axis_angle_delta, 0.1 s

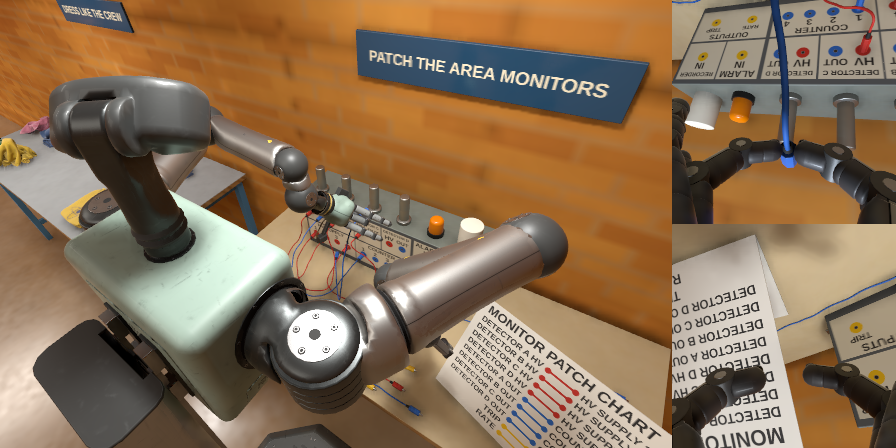R 440 -268 203, 53 -25 -81, 50 87 6, 26, tips 0 -23 129, 23 100 132, 0 21 130, -23 103 129. L 546 31 384, 68 -23 -70, 25 97 -8, 8, tips 0 17 131, 23 -81 144, 0 -9 132, -23 -86 142. Base. Camera -75 -415 1071, 55 48 -68, 59 -80 -9

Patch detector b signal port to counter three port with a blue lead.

right position: 0.0 0.0 0.0; rotation: 0.98 -0.20 0.05 0.1; gripper: 2.6; thumb: 0.0 0.0 0.0; index: 0.0 0.3 -0.3; middle: 0.0 0.0 0.0; ring: 0.0 0.0 0.0
left position: 0.0 0.8 4.8; rotation: -0.18 -0.98 0.00 1.5; gripper: 0.0; thumb: 0.0 -2.1 -1.5; index: 0.0 0.0 0.0; middle: 0.0 2.9 -2.4; ring: 0.0 -0.2 -0.2
base: 0.0 0.0 0.0
